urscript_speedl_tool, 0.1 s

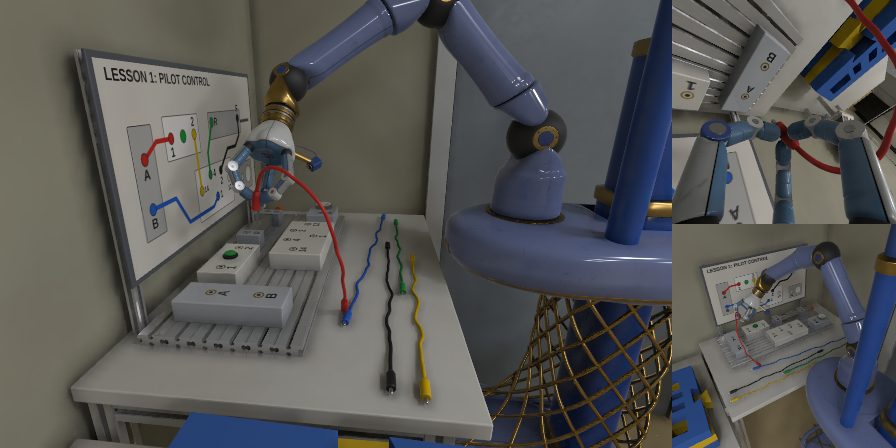R -135 167 605, -18 76 -62, 6 -62 -78, 11, tips 0 -13 131, 12 6 132, -12 6 132. Base. Camera 378, 0 32 95, 100 1 0

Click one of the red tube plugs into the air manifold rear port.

speedl(in_tool([0.009, 0.096, -0.102, -0.03, 0.04, 0.04]), a=5)
rq_move(255)
set_thumb([0.000, 0.000, 0.000])
set_index([0.000, 0.000, 0.000])
set_middle([0.000, 0.000, 0.000])
set_base([0.000, 0.000, 0.00])
